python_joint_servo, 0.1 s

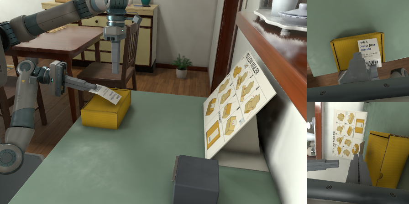R joints 44 11 -54 138 -23 -106 135, 612 -53 127, 98 1 -18, -18 0 -98, 0. L joints 111 11 -93 65 113 -93 55, 689 1 188, 0 -14 -99, 0 -99 14, 0. Torso joints 498. Base. Camera 975 -923 541, -13 88 -45, 99 16 4
right.servo_j([0.775, 0.199, -0.949, 2.415, -0.400, -1.855, 2.358])
right.gripper.move(0.000)
left.servo_j([1.936, 0.192, -1.630, 1.139, 1.968, -1.616, 0.967])
left.gripper.move(0.000)
torso.move(0.498)
base.move(0.000, 0.000, 0.000)

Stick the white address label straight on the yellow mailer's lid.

right.servo_j([0.711, 0.131, -0.954, 2.384, -0.490, -1.822, 2.309])
left.servo_j([1.935, 0.192, -1.630, 1.139, 1.967, -1.615, 0.967])
